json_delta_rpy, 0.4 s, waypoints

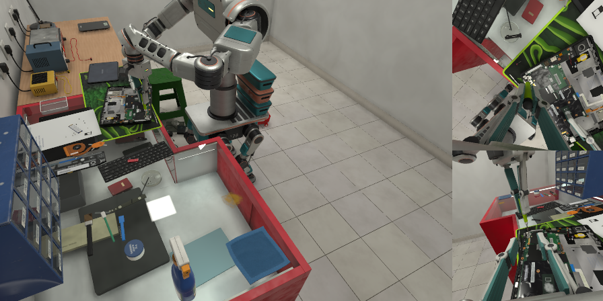R 521 111 898, 10 95 -30, 99 -10 3, 42. L 532 249 922, 0 0 -100, 55 -83 0, 13. Camera 670 1339 1595, -33 -65 -68, -90 43 3

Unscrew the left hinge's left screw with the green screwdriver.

{"right": {"position": {"x": 0.7, "y": 0.1, "z": -0.6}, "rotation": {"roll": 0.0, "pitch": 0.1, "yaw": 0.0}}, "left": {"position": {"x": 0.2, "y": 0.9, "z": -5.1}, "rotation": {"roll": -0.2, "pitch": 0.0, "yaw": 59.9}, "grip": 0.00}}
